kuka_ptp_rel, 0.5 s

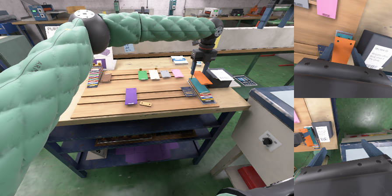R joints 0 113 14 92 114 -102 7, 599 -718 308, 0 0 -100, 0 -100 0, 110. L joints 107 -16 -95 70 108 -86 77, 644 -447 87, 0 0 -100, -14 -99 0, 57. Torso joints 472. Camera 142 -29 400, 74 -18 -65, -24 -97 -1

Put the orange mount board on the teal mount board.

L: PTP_REL {A1 -1.48, A2 -0.12, A3 -0.82, A4 0.45, A5 -1.21, A6 1.01, A7 0.42}
L: GRIP(53.7)
